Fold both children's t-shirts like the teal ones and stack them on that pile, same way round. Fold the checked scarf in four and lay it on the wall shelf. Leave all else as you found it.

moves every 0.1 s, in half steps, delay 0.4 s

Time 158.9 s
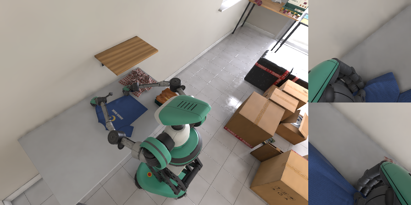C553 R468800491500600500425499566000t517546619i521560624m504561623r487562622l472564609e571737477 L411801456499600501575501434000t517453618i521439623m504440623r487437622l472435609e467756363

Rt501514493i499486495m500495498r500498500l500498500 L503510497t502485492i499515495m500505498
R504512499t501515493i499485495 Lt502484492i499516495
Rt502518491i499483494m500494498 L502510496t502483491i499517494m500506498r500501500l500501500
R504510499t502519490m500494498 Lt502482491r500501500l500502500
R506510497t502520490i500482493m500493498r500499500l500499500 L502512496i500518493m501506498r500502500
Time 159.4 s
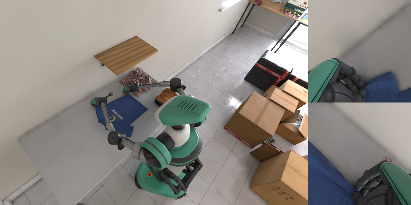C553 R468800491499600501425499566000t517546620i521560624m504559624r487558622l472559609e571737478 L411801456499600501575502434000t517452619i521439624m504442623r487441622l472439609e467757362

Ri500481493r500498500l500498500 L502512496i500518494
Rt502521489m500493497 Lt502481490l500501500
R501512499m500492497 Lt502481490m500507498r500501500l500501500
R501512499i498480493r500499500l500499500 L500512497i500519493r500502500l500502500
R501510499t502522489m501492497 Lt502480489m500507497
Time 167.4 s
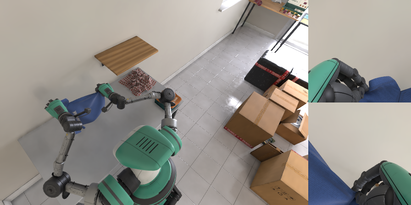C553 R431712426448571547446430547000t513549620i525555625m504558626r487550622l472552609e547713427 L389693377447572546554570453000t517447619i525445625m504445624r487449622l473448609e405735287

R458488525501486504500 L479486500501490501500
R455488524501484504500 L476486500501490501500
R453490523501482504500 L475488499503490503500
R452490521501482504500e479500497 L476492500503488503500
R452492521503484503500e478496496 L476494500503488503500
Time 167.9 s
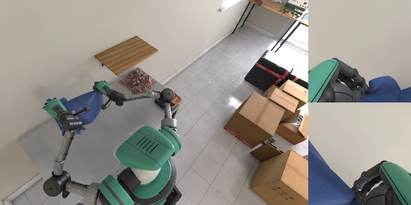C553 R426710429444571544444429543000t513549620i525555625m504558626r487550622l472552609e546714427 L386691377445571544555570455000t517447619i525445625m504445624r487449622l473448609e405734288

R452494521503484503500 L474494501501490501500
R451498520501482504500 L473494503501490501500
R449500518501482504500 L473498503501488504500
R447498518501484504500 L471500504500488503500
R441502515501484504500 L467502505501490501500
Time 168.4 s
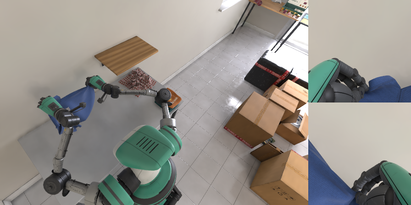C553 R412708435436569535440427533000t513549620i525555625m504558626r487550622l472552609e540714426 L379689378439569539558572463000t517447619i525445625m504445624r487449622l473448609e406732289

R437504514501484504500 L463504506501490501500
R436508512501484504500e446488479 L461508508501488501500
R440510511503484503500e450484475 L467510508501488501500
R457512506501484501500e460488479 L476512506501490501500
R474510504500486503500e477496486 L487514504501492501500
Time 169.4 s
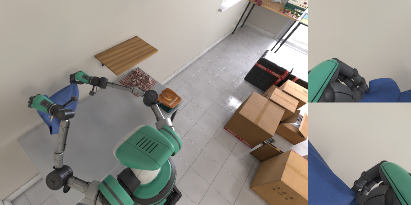C553 R385712441426565515436424513000t513549620i525554625m504558626r487550622l472552609e518712419 L363693380431567527562574475000t517447619i525445625m504445624r487449622l473448609e407732294

R523536493499500493500 L544536493497498494500
R529530493500500494500 L543530491499498496500
R532530493499498496500 L544528490499498496500
R534530493497498494500 L546530491497498494500
R536528492497500494500 L547530493
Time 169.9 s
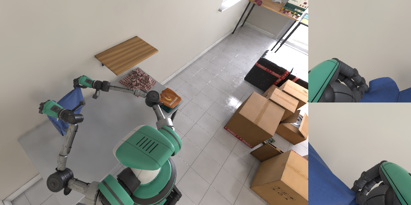C553 R389723440429569514433427514000t513549620i525554625m504558626r487550622l472552609e522718422 L373704378433570525565572476000t517447619i525445625m504445624r487449622l473448609e407737292

R537528491499500493500 L544530493496500496500
R536530492499500493500 L543530491497498494500
R533532492 L540532491497498494500
R532534493499500496500 L537534494497498494500
R529536493499500493500e527502506 L536536495497498494500e504510504
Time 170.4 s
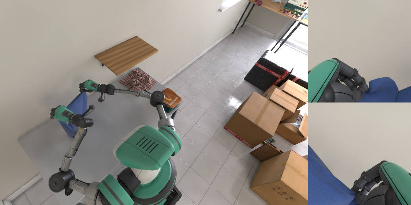C553 R398731439432572514429431514000t513549620i525554625m504558626r487550622l472552609e531722426 L386712376435572523568569476000t517447619i525445625m504445624r487449622l473448609e407741292

R527536494499498493500 L536536495497498494500e504510504
R526534493497498494500 L533536492497498494500e507516507
R524534494497500494500 L534532499e537576542
R523536496499500493500 L530534497499498496500e576630566
R524540497499500493500 L526544493496494493500e585622556
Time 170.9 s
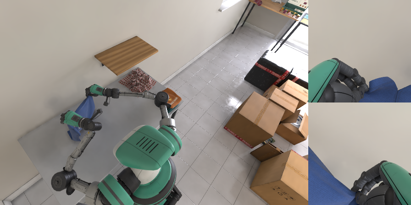C553 R407741437436576513426435515000t513549620i525554625m504558626r487550622l472552609e539725428 L397722374438576521572565475000t517447619i525445625m504445624r487449622l473448609e408745294

R527542494497500494500 L526546490496494493500e571584531
R527542492497500494500 L529544490497496494500e556562514
R523538493500500494500 L525540491499496496500e544546507
R517532498500500494500 L519532497e531532502
R511520498 L511520501499498499500e517518501
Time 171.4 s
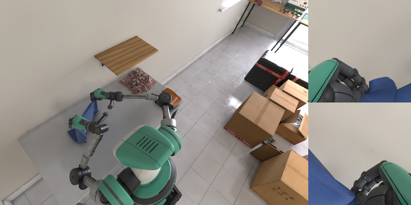C553 R415753436441580512422440516000t513549620i525554625m504558626r487550622l472552609e547729429 L406733372443580518576560476000t517447619i525445625m504445624r487449622l473448609e424770305

R504508499 L504508499
L501502499499500499500
hold
hold
hold
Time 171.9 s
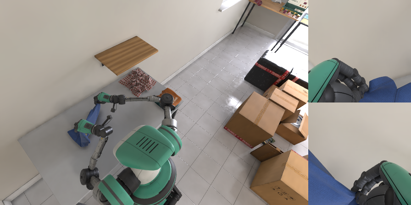C553 R419760435444582511420443516000t513549620i525554625m504558626r487550622l472552609e550731429 L410741371445582516578558477000t517447619i525445625m504445624r487449622l473448609e432778306

hold
hold
hold
hold
hold
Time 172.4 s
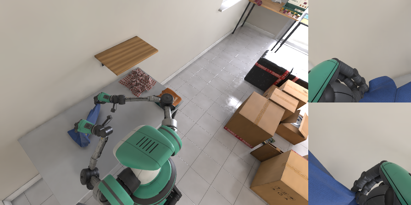C553 R419760435444582511420443516000t513549620i525554625m504558626r487550622l472552609e550731429 L410741371445582516579557477000t517447619i525445625m504445624r487449622l473448609e432778306

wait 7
R503506503 L503506503500504500500
R504514510499502499500 L504512507500510500500
R506520516 L506520513501514501500
R507522520499504496500 L509524519500518503500
R510520523 L513524523500520503500
R511516525500504497500 L516520524501518501500
R514516528500504497500 L517516525500514500500
R515514532500504497500 L518514529500510500500
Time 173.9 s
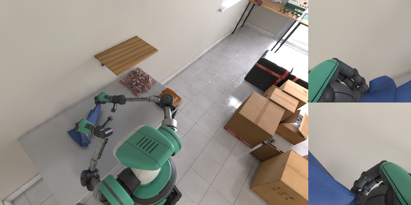C553 R419762436445582511419443517000t513549620i525554625m504558626r487550622l472552609e550732429 L411743373446582520577558472000t517447619i525445625m504445624r487449622l473448609e432780303

R518512535 L521512532500508500500
R519510534499502499500 L522510531500508500500
R517504528499504499500 L518506526
R512502519 L515504519500504500500
R507500510 L508502509501504499500
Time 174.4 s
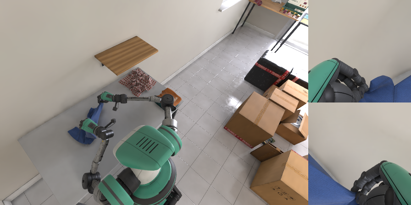C553 R423768444448584513418446521000t513549620i525554625m504558626r487550622l472552609e552733429 L415749380448581527571559461000t517447619i525445625m504445624r487449622l473448609e435784301

L503500503
hold
hold
hold
hold
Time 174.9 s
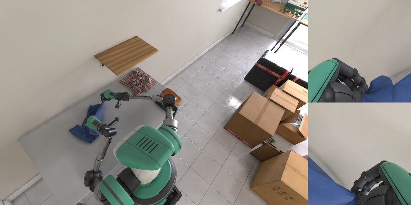C553 R427769450449585513418447522000t513549620i525554625m504558626r487550622l472552609e554732429 L420751386450581530569558458000t517447619i525445625m504445624r487449622l473448609e437784303

B496494500
B490484500
B484474500
L513494502500500503500 B480469500
B480469500
B483474500
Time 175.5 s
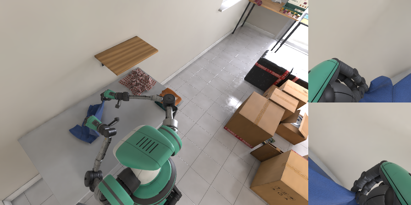C553 R427770451449585514418447522000t513549620i525554625m504558626r487550622l472552609e558732430 L420751387451581531570558458000t517447619i525445625m504445624r487449622l473448609e440784304

B490484500
hold
hold
hold
hold
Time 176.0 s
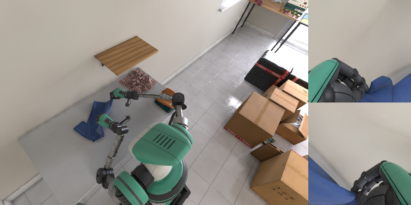C553 R447769456448585513418447523000t513549620i525554625m504558626r487550622l472552609e574732434 L440750392449581530569559458000t517447619i525445625m504445624r487449622l473448609e457784309

hold
hold
hold
hold
hold
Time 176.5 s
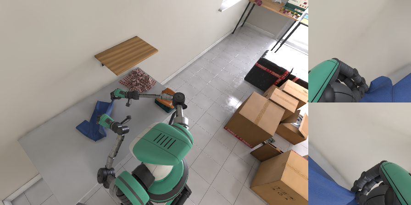C553 R445769456449585513418447522000t513549620i525554625m504558626r487550622l472552609e574732434 L439751392450581530569559458000t517447619i525445625m504445624r487449622l473448609e456784309

hold
hold
hold
R501504501500500497500 L503506503499500499500
R504512504499502496500 L508512506497502497500
R508518509497504494500 L514520509497504494500
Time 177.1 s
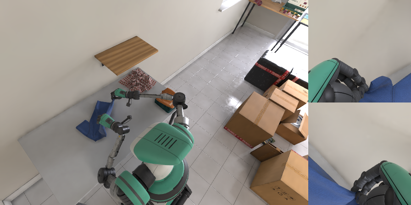C553 R446769456449585513418447522000t513549620i525554625m504558626r487550622l472552609e574732434 L439751392450581530569559458000t517447619i525445625m504445624r487449622l473448609e456784309

R511522509499504493500 L518526511496504493500
R511524509498504491500 L518526511495504491500
R512526508498502491500 L518526508493502490500
R511526506498502491500 L520528504493502490500
R512524505498502491500 L521526503493500490500
R511520503499500493500 L517520501495500491500
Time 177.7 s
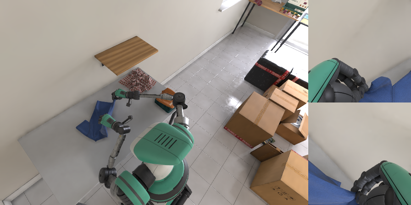C553 R448773458453587514416451525000t513549620i525554625m504558626r487550622l472552609e574732434 L442755394454584530570555455000t517447619i525445625m504445624r487449622l473448609e458785309

R508514503499500496500 L514514501496500493500
hold
L501502499499500499500
hold
hold
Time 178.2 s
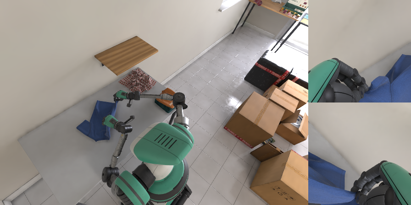C553 R451780459460591513413458527000t513549620i525554625m504558626r487550622l472552609e574732434 L447762395462589525574546451000t517447619i525445625m504445624r487449622l473448609e462787311

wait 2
B499497500
B495490500
R504500502 B491480500
R508498503500500500500 B486470500
B483463500
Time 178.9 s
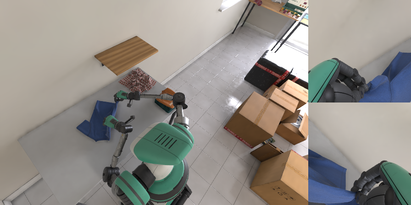C553 R452781459461591512413459527000t513549620i525554625m504558626r487550622l472552609e574732434 L449763395464590524575544451000t517447619i525445625m504445624r487449622l473448609e464787311

B482460500
B482460500
B483463500
B486470500
B491479500
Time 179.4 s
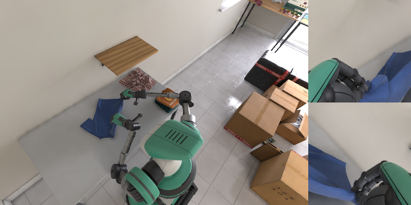C553 R469781467461591512413459527000t513549620i525554625m504558626r487550622l472552609e591732442 L466763403464590524575544451000t517447619i525445625m504445624r487449622l473448609e480787318

B495489500
hold
hold
hold
hold
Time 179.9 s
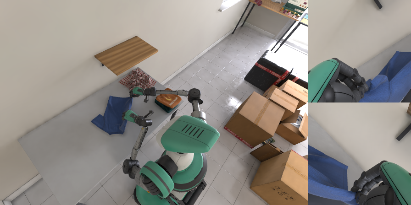C553 R484781474461591512413459527000t513549620i525554625m504558626r487550622l472552609e604732448 L480763409463590524575544451000t517447619i525445625m504445624r487449622l473448609e494787324

hold
hold
hold
hold
hold
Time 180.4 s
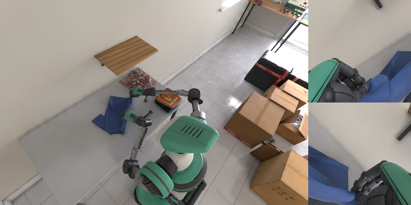C553 R483781473461591512413459527000t513549620i525554625m504558626r487550622l472552609e605732448 L480763409464590524575544451000t517447619i525445625m504445624r487449622l473448609e494787325

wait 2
L501500499
R500502497500500497500 L507504496499500499500
R500506494499498496500 L513508494497498497500
R500510492498496491500 L522514491496498493500
R502514490496496490500 L528520489495498491500
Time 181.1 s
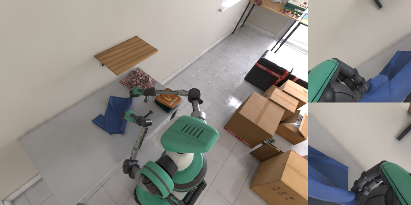C553 R483781473461591512413459527000t513549620i525554625m504558626r487550622l472552609e605732448 L480763409464590524575544451000t517447619i525445625m504445624r487449622l473448609e494787325

R505514490496496490500 L530522489493498490500
R506514492498496489500 L529524490493496490500
R507514493498496489500 L529524490493496490500
R509514492496496490500 L529524493493498490500
R512514492498496491500 L527524494493498490500
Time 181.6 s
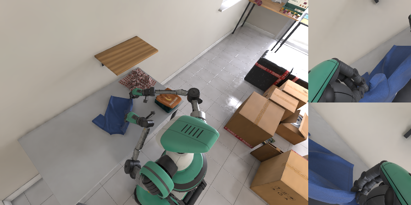C553 R484784471467594509410466526000t513549620i525554625m504558626r487550622l472552609e603731448 L485767406468593521578538451000t517447619i525445625m504445624r487449622l473448609e497789325

R514514495498496491500 L527526494495498491500e503502500
R519514497499496490500 L529526496495498491500e503500500
R520512498499496490500 L528526499493498490500e518506502
R521512500498496491500 L528526499493498490500e534512502
R523514501498498491500 L528528499493498490500e540516499
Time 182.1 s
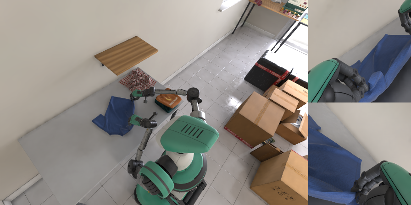C553 R486788469476597506406475523000t513550620i525554625m504558626r487550622l472552609e602730448 L493774404477596514583527451000t517447619i525445625m504445624r487449622l473448609e502791325

R521512500498498491500 L526530499493498490500e541514498
R517512498498496489500 L523530498493498490500e537512496
R513512499498496489500 L523530498495496488500e534510496
R510510499496496487500 L523532498495496488500e531508496
R510510499498496486500 L523532498493498490500e529508496
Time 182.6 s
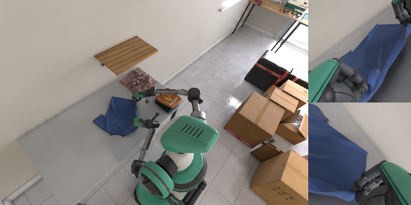C553 R492792469484599503403484520000t513550620i525554625m504558626r487550622l472552609e604730448 L501782403485599508586517451000t517447619i525445625m504445624r487449622l473448609e508793325

R510510499499498487500 L520530498493498490500
R507508499499498490500 L514526498495496491500
R504504499499498493500 L511518498496498493500
L507510499
hold
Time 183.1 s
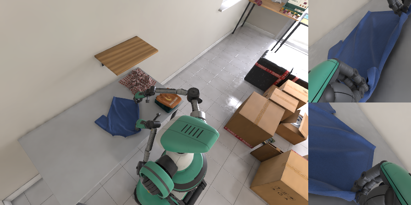C553 R497796469497600501402497517000t513550620i525554625m504558626r487550622l472552609e602730448 L508792403497600502588504453000t517447619i525445625m504446624r487449622l473448609e518796324

hold
hold
R501496501 L497490500501502501500
R503494503 L494482503503506503500
R501492504500498500500 L491472505504510504500e477492507
R500490506 L490468507504514507500e464490508
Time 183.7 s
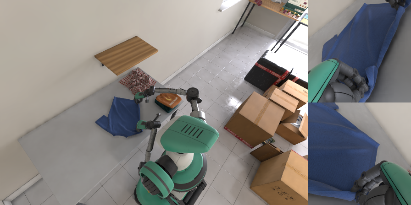C553 R497797468500600500401500516000t513550620i525554625m504558626r487550622l472552609e601730448 L510794403500600500589500454000t517447619i525445625m504446624r487449622l473448609e520797324

R498490504499498499500 L485468508504514507500e454486506
R498490504 L481470509505512506500e449484506
R497490505500498497500 L478472509505508506500e453482507
R496492504499498496500 L473476508e463484509
R494490503499498496500 L467478508503498503500e464480511
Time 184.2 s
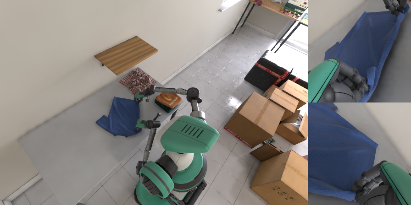C553 R498795470500600500401500515000t513550620i525554625m504558626r487550622l472552609e602730448 L508789404496600503585505448000t517447619i525445625m504446624r487449622l473448609e515795325

R494492505500500494500 L463480509503496503500e459478508
R494492505500500494500 L459480508503496503500e457478503
R493494504499498496500 L457484506503498503500e466482498
R491496505499498496500 L459490505501496501500e479490497
R494498505500498494500 L460496506500494500500
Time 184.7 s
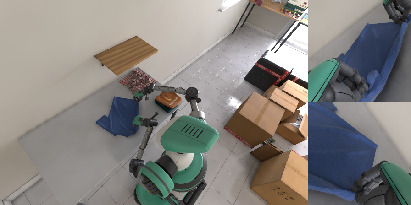C553 R497793471503600499401503513000t513550620i525554625m504558626r487550622l472552609e599729448 L501782406492599506582510444000t517446619i525445625m504446624r487449622l473448609e503791327

R493498504500498494500 L460504506499492499500
R490500504 L457508506499490499500
R490502504499500496500 L457512506499490496500
R490502504500498494500 L459516505499490496500
R490502504500498494500 L461520505499490496500
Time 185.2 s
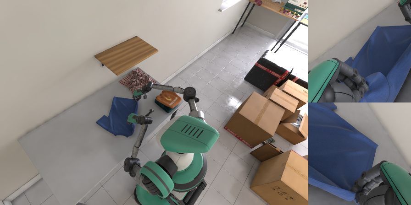C553 R495792472508600499401508512000t513550620i525554625m504558626r487550622l472552609e593728447 L488779409490599507584512448000t517446619i525445625m504446624r487449622l473448609e495786327

R490504501500500494500 L464522505497488497500
R491506502500500494500 L469524504497488494500
R491508502499498496500 L471526504497486494500
R491510502500498497500 L473530503497484494500
R493512501500498497500 L476532503497486494500
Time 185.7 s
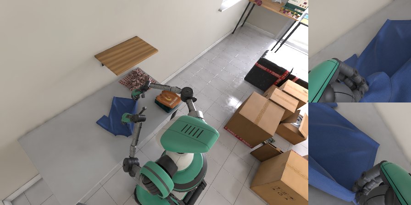C553 R492792473512599498401513511000t513550620i525554625m504558626r487550622l472552609e589729447 L478783410493600504589508455000t517446619i525445625m504446624r487449622l473448609e494786327

R496512501500498497500 L483530502497490494500
R497508500 L490522501499492496500
L494510500
R500500500
hold
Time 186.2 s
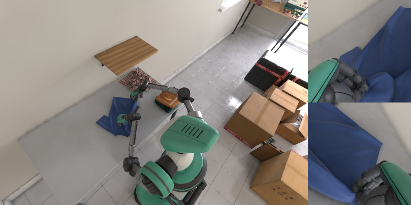C553 R490795474516599498402517510000t513550620i525554625m504558626r487550622l472552609e584730446 L470791411498600501594502467000t517446619i525445625m504446624r487449622l473448609e495785328

hold
Rt506520489i495483493m501488495 L500502500500498500500t502484491i495516493
R500500500500500503500t504511495i496489495m500491496r500503500l500503500 Lt501493496i496511495m500504498r500498500l499497500
R499500499501500504500t502494502i497498499m500498499r500508500l500506500 L500502500t499510503i497503499m500498500r500493500l500495500
R497502500500500506500t502487504i497502500m500499499 L497504500500498500500t499517505i499499500m500496501r500493500l499493500
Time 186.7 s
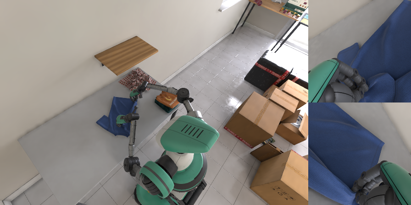C553 R490796474517599498402517509000t513550620i525554625m504558626r487550622l472552609e583730445 L469794411500600500595500470000t517446619i525445625m504446624r487449622l473448609e495786328

R494502500500500506500t503479504i497509500m501505499r500510500l500511500 L494506500t498525506i498494500m500489501r500490500l500490500
R493502501501500507500t503486503i497505500m500502499r500503500l501505500 L493504501500498500500i499498500m500494501r500496500l500495500
R490500501501500507500t501489501i499508500m500507500r500507500l500507500e500496500 L490502501t499513501i499493500m500492500r500493500l500493500
R490500501501500507500t500498500i500502500m500502500r500503500l500503500 L490502501500496500500t500502500i500497500m500499500r500497500l500497500
R489500499501500507500t499495500i501507500m500507500r500508500l500508500 L487504501t500504500i500492500m500494500r500492500l500492500
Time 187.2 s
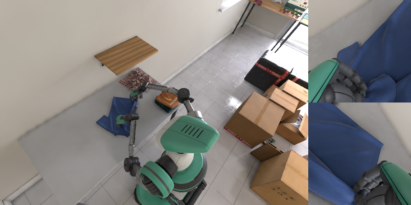C553 R489797474513599498401513509005t515538624i522557625m504558625r487558622l472559609e584731446 L468795412500600500596500472004t516461623i522442625m504442625r487442622l472440609e496786328

R486502499500500506500m500506500r500506500 L484504501
R480502502500500506500i500505500m500505500 L474502501501498501500
R474502501501500504500t500498500l500502500 L464502502
R469500501501500504500 L455504503500496500500
R464500502501500504500 L452502503
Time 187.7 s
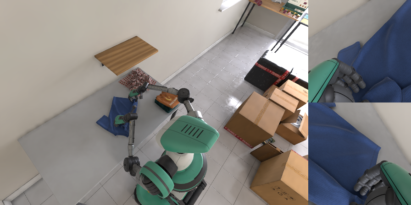C553 R485797474507600499401507509025t515527625i521567625m504567625r487567622l472569610e583732446 L465797412501600500597500474026t515474625i521433625m504433625r487432622l472430610e495785328

R466502504501500504500 L453500505500498500500e479484503
R467500502500500506500 L457500503
R470496503500500506500 L464498502
R476492503r500501500l500501500 L474494501501498501500t500501500i500499500m500499500r500499500l500499500
R480482502501500501500 L480482502e480482502
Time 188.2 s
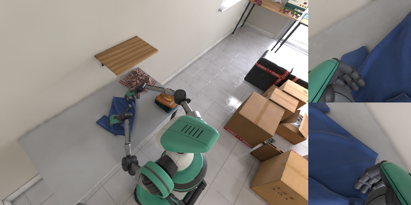C553 R478798475504600499400504509029t515525625i521569625m504569625r487569622l472571610e577734444 L454797413500600500597500476028t515475625i521431625m504431625r487431622l472429609e492783329

R481470503t500499500i500501500m500501500 L483470502e470474500
R481460503 L484460501500500500500e466468501
R484456503 L489458499e469466501
R489460502 L492462500e474472501
R493468501 L497470500e483480502
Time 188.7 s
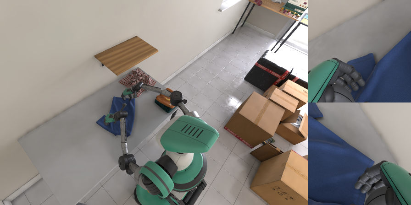C553 R470794476501600499400501509029t515525625i521569625m504569625r487570622l472572610e569735440 L446794414500600500597500478030t514476625i521431625m504431625r487430622l472428609e486777330

R497486500 L500484500
hold
hold
hold
B504500500
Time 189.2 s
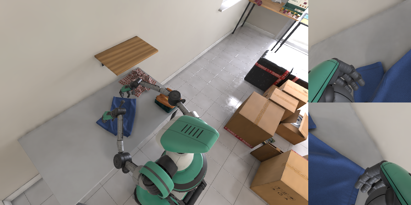C553 R467786476500600499400501509031t515524625i521570625m504570625r487570622l472572610e565731438 L444786414500600500597500478030t514476625i521431625m504431625r487430622l472428609e480771330

B511500500
B518500500
B523500500
B527500500
B529500500
B529500500
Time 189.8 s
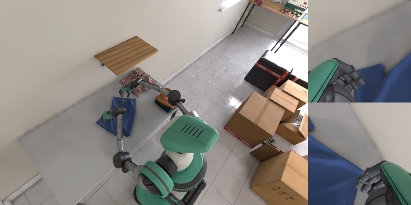C553 R466785477500600500400500509031t515524625i521570625m504570625r487570622l472572610e564731440 L443785415500600500597500477030t514476625i521431625m504431625r487430622l472428609e478771332

B527500500
B523500500
B517500500
B509500500
hold
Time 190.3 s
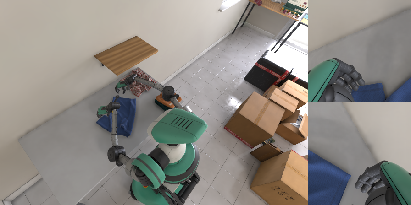C553 R453786488501600499400501509031t515524625i521570625m504570625r487570622l472572610e551731451 L430786426500600500597500478030t514476625i521431625m504431625r487430622l472428609e465771343

hold
hold
hold
hold
hold
